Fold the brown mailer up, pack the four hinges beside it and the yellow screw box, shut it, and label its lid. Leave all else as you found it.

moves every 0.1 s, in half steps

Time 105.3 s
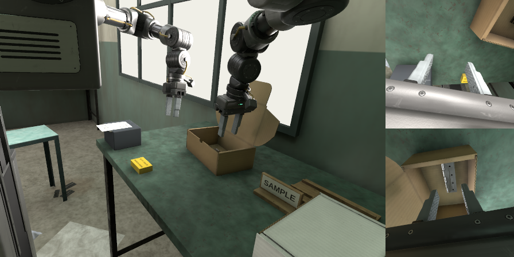C519 R536562423493598519415504448043e548472356 L485564466492597478541483410062e446478521

R535474404512462496500e537468386 L467510378512594496500e627474423
R535478398512464496500e529474382 L469504378512594498500e635466399
R535476400512464496500e523474378 L469500382512594498500e635472379
R533480400512462496500e515482378 L465508386512590498500e629474359
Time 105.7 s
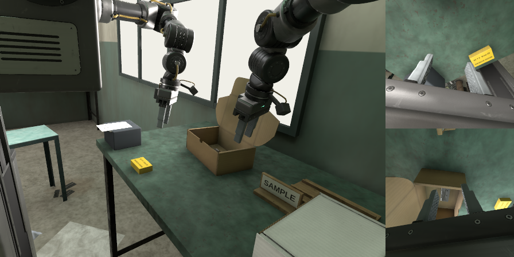C519 R543557403490596525431512428043e555467332 L479565442484599496476492403062e473472502

R535476402512462496500e505480378 L459514388510588498500e620486337
R535480398512462496500e497486380 L451526392510586498500e604510323
R535478400512462494500e491486380 L445534403510580498500e578526317
R525484422510470496500e487490410 L449554420508562498500e551552346
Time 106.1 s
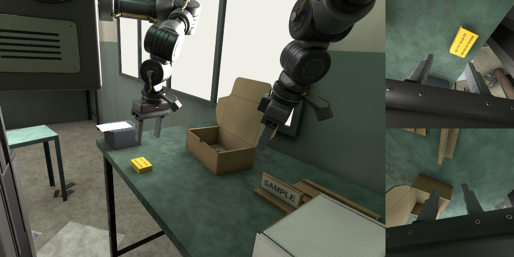C519 R551553382486594530453521414043e555463307 L469571421488599512426499432062e494473467

R512492462 L466578450504536500500e521578400
R502498492500496500500 L482574478500516500500e504570454
L494542498e498536486
R500500506 Le498510498
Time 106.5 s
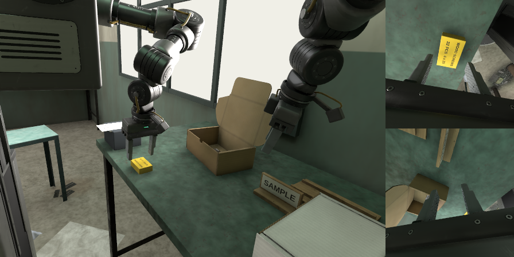C519 R551553380485594531457522413043e554463301 L466583417490598514419500441062e497485453

R500500500
hold
hold
hold
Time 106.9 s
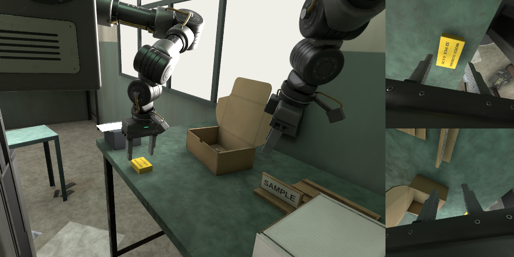C519 R552553379485594531456522413043e554463302 L466582416490599514419500441062e497485454

L500500502
R500500502 L500498500
hold
R500500500
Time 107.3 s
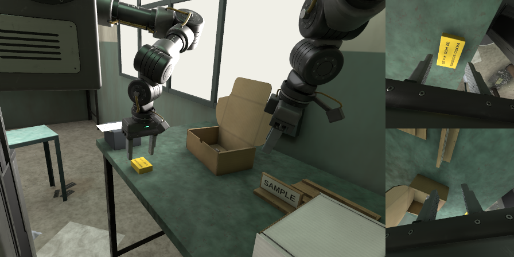C519 R552553380485594531456522413043e554463302 L466582416490599514419500441062e497484454

L500500500
hold
L500504500
L500522500
L502542502
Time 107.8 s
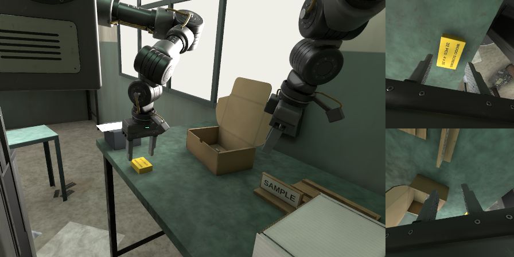C519 R552553380485594531456522413043e554463302 L466584416490599514419500441062e497486454

L502546502
L500536502
L500520500
hold
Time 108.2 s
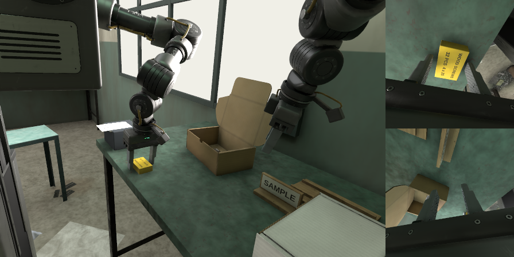C519 R552553380485594531456522413043e554463302 L466591417489599514419500441062e495492454

hold
hold
hold
L500500500500500500497
hold
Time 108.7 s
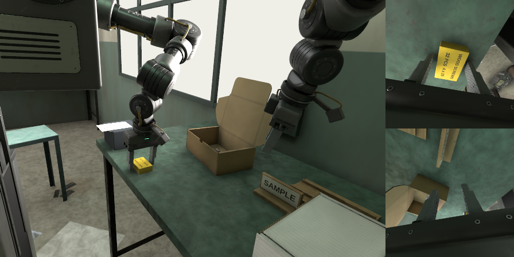C519 R552553380485594531456522413043e554463302 L466591416490599514419500441062e495493454

hold
L500498500500500500497
hold
L500500500500500500497
